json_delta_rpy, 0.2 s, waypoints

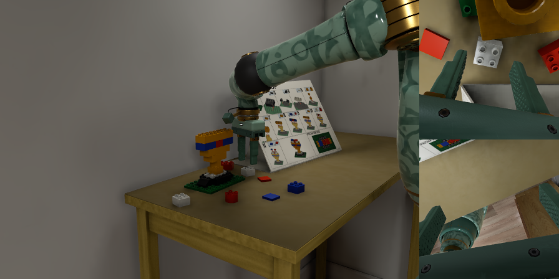R 544 -361 1188, 0 0 -100, 0 -100 0, 110. L 581 134 851, 0 1 -100, 99 -11 0, 51. Base. Camera -269 876 1134, 80 -57 -19, -58 -81 -2

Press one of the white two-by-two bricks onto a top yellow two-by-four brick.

{"right": {"position": {"x": -0.7, "y": 0.2, "z": 0.4}}, "left": {"position": {"x": -0.3, "y": 0.9, "z": -1.7}, "rotation": {"roll": 0.0, "pitch": -0.2, "yaw": 0.6}}, "base": {"forward": 0.1, "left": -0.2, "turn_left": -0.1}}
